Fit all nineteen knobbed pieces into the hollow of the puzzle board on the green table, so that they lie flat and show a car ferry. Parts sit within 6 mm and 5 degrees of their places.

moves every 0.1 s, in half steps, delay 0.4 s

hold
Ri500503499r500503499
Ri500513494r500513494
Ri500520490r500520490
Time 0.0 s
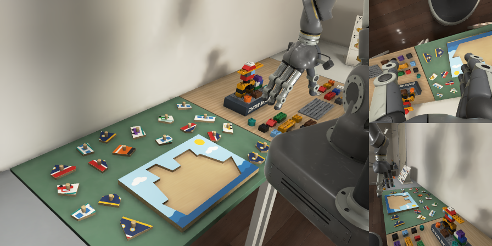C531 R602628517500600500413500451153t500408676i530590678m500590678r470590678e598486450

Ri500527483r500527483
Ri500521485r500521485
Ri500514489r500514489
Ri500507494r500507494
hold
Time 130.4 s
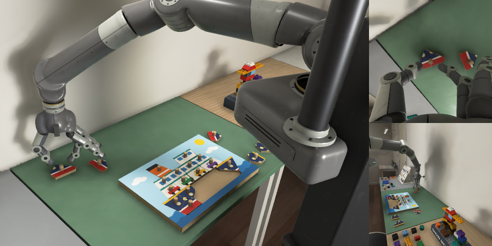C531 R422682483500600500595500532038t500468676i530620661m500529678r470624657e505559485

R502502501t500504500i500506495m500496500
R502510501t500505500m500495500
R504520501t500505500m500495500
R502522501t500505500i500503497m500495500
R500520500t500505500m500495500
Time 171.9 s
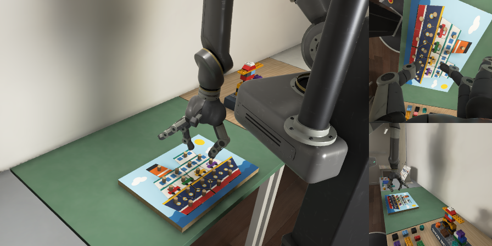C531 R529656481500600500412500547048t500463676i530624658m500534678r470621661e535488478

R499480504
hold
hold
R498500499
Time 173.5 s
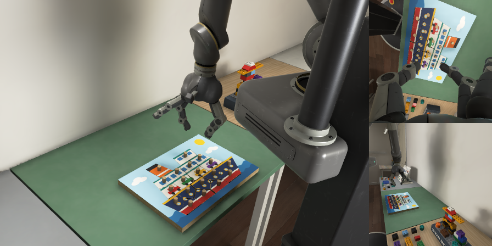C531 R526645484500600500412500547048t500463676i530625657m500534678r470625657e540479467

hold
hold
hold
hold
hold
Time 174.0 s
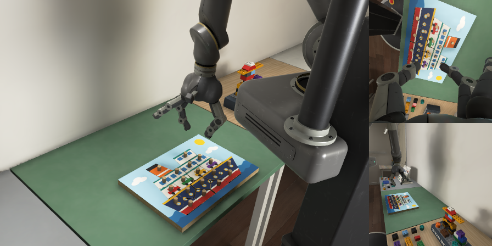C531 R526645484500600500412500547048t500463676i530625657m500534678r470625657e540479467

done
